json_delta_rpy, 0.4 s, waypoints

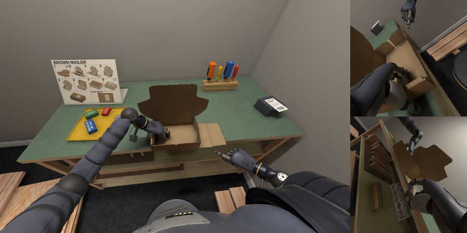R 303 -338 870, 61 8 -79, 54 69 48, 0, tips 33 78 94, 29 110 121, 5 40 64, -10 38 58, -22 37 54. L 474 2 898, 1 4 -100, 9 99 4, 89, tips 15 2 125, 21 -98 126, 5 -106 124, -13 -98 122, -28 -99 105. Base. Head -13 49. Camera 122 -17 1475, 64 -15 -75, -23 -97 0

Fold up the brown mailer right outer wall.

{"right": {"position": {"x": 33.1, "y": 8.6, "z": -37.3}, "rotation": {"roll": 1.1, "pitch": -5.2, "yaw": -6.1}, "thumb": {"thumb_x": -0.2, "thumb_y": 0.0, "thumb_z": 0.3}, "index": {"index_x": 0.4, "index_y": -0.1, "index_z": -0.2}, "middle": {"middle_x": 0.0, "middle_y": 0.0, "middle_z": -0.1}, "ring": {"ring_x": -0.1, "ring_y": 0.1, "ring_z": 0.0}, "little": {"little_x": 0.6, "little_y": 0.4, "little_z": 0.3}}, "left": {"position": {"x": 0.7, "y": 2.0, "z": -11.6}, "rotation": {"roll": 2.5, "pitch": 0.3, "yaw": 0.3}, "grip": 0.77, "thumb": {"thumb_x": 0.0, "thumb_y": -2.3, "thumb_z": 0.5}, "index": {"index_x": -0.3, "index_y": -1.9, "index_z": -0.8}, "middle": {"middle_x": -1.1, "middle_y": 5.7, "middle_z": 1.7}, "ring": {"ring_x": 0.0, "ring_y": 0.2, "ring_z": 0.0}, "little": {"little_x": 0.0, "little_y": -0.3, "little_z": 0.4}}, "base": {"forward": -0.1, "left": 0.0, "turn_left": 0.0}, "head": {"pan": 0.1, "tilt": 0.0}}
